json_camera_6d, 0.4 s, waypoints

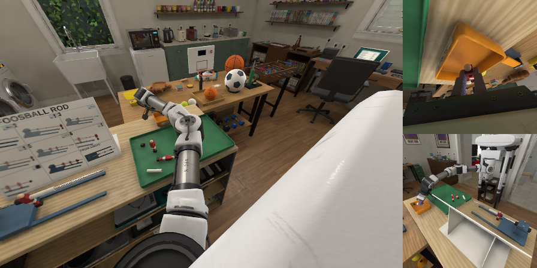R -248 -138 866, 16 21 96, -96 -19 20, 17. Base. Camera 557, 0 -73 -68
{"arm": {"position": [-0.248, -0.138, 0.866], "rotation": [-0.224, 0.959, -0.173, -0.962, -0.189, 0.199], "gripper": 0.017}, "base": [0.000, 0.000, 0.000]}

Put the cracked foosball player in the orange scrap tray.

{"arm": {"position": [-0.252, -0.115, 0.888], "rotation": [-0.225, 0.959, -0.174, -0.962, -0.190, 0.198], "gripper": 0.000}, "base": [0.000, 0.000, 0.000]}
